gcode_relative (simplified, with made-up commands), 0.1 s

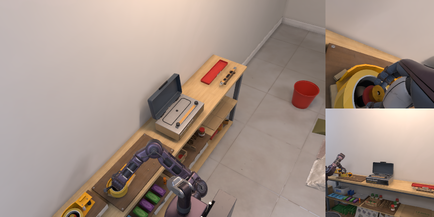R 507 1 864, 1 -1 -100, 80 -60 1, 32, tips 13 16 104, 20 60 105, 4 61 106, -9 36 48, -18 34 43. Base. Camera -246 536 2390, 41 -56 -72, -82 -56 -3

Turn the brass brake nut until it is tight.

G91 G1 X0.0 Y0.0 Z0.0 A0.0 B0.0 C11.0 S34.1
M100 (middle) 0.5 -1.2 -0.6
M100 (ring) 0.0 -1.6 2.5
